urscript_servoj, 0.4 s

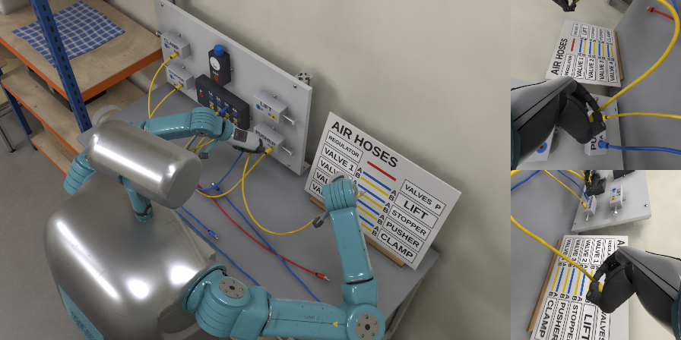R joints 66 46 -37 118 55 -86 -17, 543 -224 266, 45 -30 -84, 54 84 -1, 0, tips 18 36 107, 19 53 108, 7 45 63. L joints 57 40 -46 118 45 -71 -6, 539 139 177, 43 13 -89, -52 85 -12, 0, tips 17 -36 106, 19 -51 109, 7 -44 67. Torso joints 300. Base. Camera -200 -591 1337, 46 45 -77, 70 -72 0
servoj([1.1543, 0.7954, -0.6424, 2.0579, 0.9642, -1.4972, -0.2907]) # right
rq_move(255) # right
set_thumb([0.018, 0.036, 0.107]) # right
set_index([0.019, 0.053, 0.108]) # right
set_middle([0.007, 0.045, 0.063]) # right
servoj([0.9908, 0.7031, -0.8046, 2.0588, 0.7809, -1.2319, -0.1085]) # left
rq_move(255) # left
set_thumb([0.017, -0.036, 0.106]) # left
set_index([0.019, -0.051, 0.109]) # left
set_middle([0.007, -0.044, 0.067]) # left
set_torso([0.300])
set_base([0.000, 0.000, 0.0000])

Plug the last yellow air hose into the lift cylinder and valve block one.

servoj([1.2409, 0.6468, -0.6611, 1.9463, 1.1595, -1.4862, -0.4639]) # right
set_thumb([0.018, 0.042, 0.104]) # right
set_index([0.020, 0.049, 0.105]) # right
servoj([0.9733, 0.8637, -0.7362, 1.9647, 1.2265, -1.0419, -0.5724]) # left
set_thumb([0.018, -0.046, 0.101]) # left
set_index([0.021, -0.041, 0.101]) # left
set_middle([0.007, -0.045, 0.064]) # left
